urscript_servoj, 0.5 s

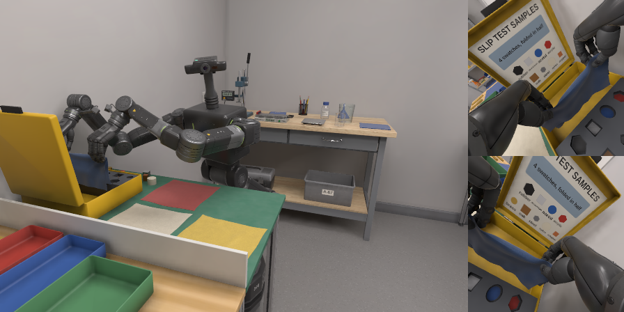R joints 76 26 -18 83 45 -99 -1, 647 -249 971, 7 3 -100, 93 36 7, 1, tips 16 44 122, 21 58 125, 5 60 124, -13 56 122, -27 57 109. L joints 98 1 -66 81 44 -96 73, 588 -96 970, 7 -13 -99, -100 -5 -7, 0, tips 15 -38 125, 21 -53 126, 4 -52 126, -13 -47 121, -27 -49 109. Torso joints 171. Base. Camera 1084 974 1307, -74 -61 -29, -64 77 2
servoj([1.3338, 0.4585, -0.3144, 1.4534, 0.7885, -1.7196, -0.0099]) # right
rq_move(253) # right
set_thumb([0.016, 0.044, 0.122]) # right
set_index([0.021, 0.058, 0.125]) # right
set_middle([0.005, 0.060, 0.124]) # right
set_ring([-0.013, 0.056, 0.122]) # right
set_little([-0.027, 0.057, 0.109]) # right
servoj([1.7182, 0.0140, -1.1507, 1.4093, 0.7745, -1.6751, 1.2778]) # left
rq_move(255) # left
set_thumb([0.015, -0.038, 0.125]) # left
set_index([0.021, -0.053, 0.126]) # left
set_middle([0.004, -0.052, 0.126]) # left
set_ring([-0.013, -0.047, 0.121]) # left
set_little([-0.027, -0.049, 0.109]) # left
set_torso([0.171])
set_base([0.000, 0.000, 0.0000])

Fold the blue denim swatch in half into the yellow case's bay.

servoj([1.2485, 0.4746, -0.3058, 1.5007, 0.7834, -1.6777, -0.0099]) # right
rq_move(255) # right
set_thumb([0.017, 0.056, 0.117]) # right
set_index([0.020, 0.047, 0.121]) # right
set_middle([0.005, 0.058, 0.123]) # right
servoj([1.6592, 0.0273, -1.1799, 1.4485, 0.7331, -1.6521, 1.3083]) # left
set_thumb([0.017, -0.062, 0.116]) # left
set_index([0.020, -0.038, 0.120]) # left
set_middle([0.005, -0.045, 0.123]) # left
set_ring([-0.012, -0.047, 0.122]) # left
